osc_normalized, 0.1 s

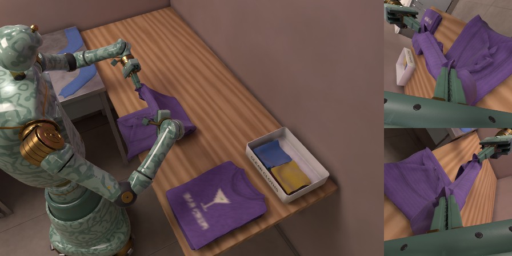R 480 -97 985, -2 85 -52, 33 50 80, 3. L 482 139 985, 0 -86 -52, -35 48 -80, 3. Base. Camera 248 -984 1984, 26 59 -77, 89 -45 -3

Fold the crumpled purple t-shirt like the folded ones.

[-0.051, 0.003, -0.038, -0.009, 0.000, 0.014, 1.00, -0.051, 0.002, -0.038, 0.021, -0.016, -0.026, 0.99, 0.000, 0.000, 0.000]
